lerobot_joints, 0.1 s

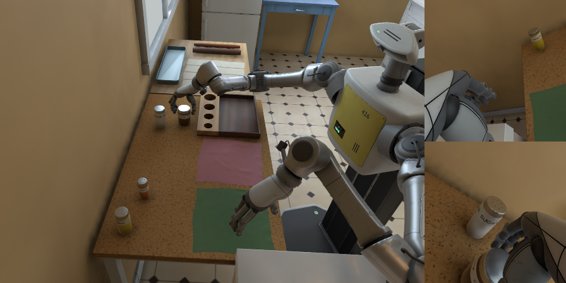R joints 29 56 -19 111 34 -92 57, 648 -443 69, 0 0 -100, 91 -43 0, 68, tips 12 9 134, 25 92 135, 6 94 135, -11 94 131. L joints 58 67 -41 137 57 -102 84, 570 249 193, 0 0 -100, -98 -21 0, 104, tips 9 10 133, 25 -112 135, 6 -113 135, -11 -113 131. Torso joints 637. Base. Camera 827 694 871, -21 -73 -65, -97 24 5
{"right_j1.pos": 29.1, "right_j2.pos": 56.3, "right_j3.pos": -18.6, "right_j4.pos": 111.4, "right_j5.pos": 34.4, "right_j6.pos": -92.3, "right_j7.pos": 57.5, "right_grip.pos": 65, "right_thumb_x.pos": 11.7, "right_thumb_y.pos": 8.6, "right_thumb_z.pos": 133.8, "right_index_x.pos": 24.5, "right_index_y.pos": 91.7, "right_index_z.pos": 135.2, "right_middle_x.pos": 6.4, "right_middle_y.pos": 93.7, "right_middle_z.pos": 135.3, "right_ring_x.pos": -11.3, "right_ring_y.pos": 94.1, "right_ring_z.pos": 131.3, "left_j1.pos": 57.8, "left_j2.pos": 66.6, "left_j3.pos": -41.4, "left_j4.pos": 137.2, "left_j5.pos": 57.4, "left_j6.pos": -102.3, "left_j7.pos": 84.4, "left_grip.pos": 100, "left_thumb_x.pos": 8.8, "left_thumb_y.pos": 10.0, "left_thumb_z.pos": 133.1, "left_index_x.pos": 24.9, "left_index_y.pos": -112.4, "left_index_z.pos": 134.9, "left_middle_x.pos": 6.5, "left_middle_y.pos": -112.6, "left_middle_z.pos": 135.3, "left_ring_x.pos": -11.3, "left_ring_y.pos": -113.2, "left_ring_z.pos": 131.3, "t1.pos": 636.9, "forward.pos": 0.0, "left.pos": 0.0, "turn_left.pos": 0.0}

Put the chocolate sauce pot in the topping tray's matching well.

{"right_j1.pos": 28.3, "right_j2.pos": 55.8, "right_j3.pos": -19.1, "right_j4.pos": 111.0, "right_j5.pos": 33.4, "right_j6.pos": -91.2, "right_j7.pos": 57.6, "right_grip.pos": 47, "right_thumb_x.pos": 13.7, "right_thumb_y.pos": 19.6, "right_thumb_z.pos": 133.8, "right_index_x.pos": 24.5, "right_index_y.pos": 80.7, "right_index_z.pos": 135.2, "right_middle_x.pos": 6.4, "right_middle_y.pos": 82.7, "right_middle_z.pos": 135.3, "right_ring_x.pos": -11.3, "right_ring_y.pos": 83.1, "right_ring_z.pos": 131.3, "left_j1.pos": 57.8, "left_j2.pos": 66.6, "left_j3.pos": -41.4, "left_j4.pos": 137.2, "left_j5.pos": 57.4, "left_j6.pos": -102.3, "left_j7.pos": 84.4, "left_grip.pos": 100, "left_thumb_x.pos": 8.8, "left_thumb_y.pos": 10.0, "left_thumb_z.pos": 133.1, "left_index_x.pos": 24.9, "left_index_y.pos": -112.4, "left_index_z.pos": 134.9, "left_middle_x.pos": 6.5, "left_middle_y.pos": -112.6, "left_middle_z.pos": 135.3, "left_ring_x.pos": -11.3, "left_ring_y.pos": -113.2, "left_ring_z.pos": 131.3, "t1.pos": 637.0, "forward.pos": 0.0, "left.pos": 0.0, "turn_left.pos": 0.0}
